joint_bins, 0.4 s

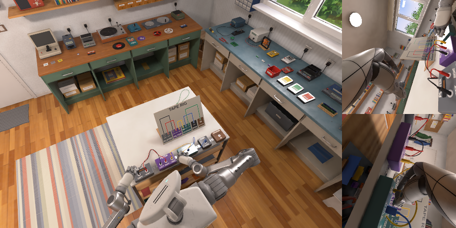R joints 10 71 -72 122 -56 -55 44, 468 -320 55, 76 -47 -44, 54 84 3, 0, tips 18 40 122, 19 61 123, 7 48 67, -11 47 60. L joints 6 48 -48 134 -20 -22 24, 483 83 182, 73 -32 -60, -18 76 -63, 14, tips 16 -29 122, 17 -73 124, 7 -47 80, -11 -44 71. Torso joints 802. Base. Camera -66 70 1408, 53 -29 -79, -50 -87 -2

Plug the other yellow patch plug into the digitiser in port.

128 128 128 128 128 128 128 0 126 109 137 124 146 139 128 128 128 128 128 128 128 128 128 128 128 128 128 35 128 128 128 128 128 128 128 128 128 128 128 128 128 128 128 128
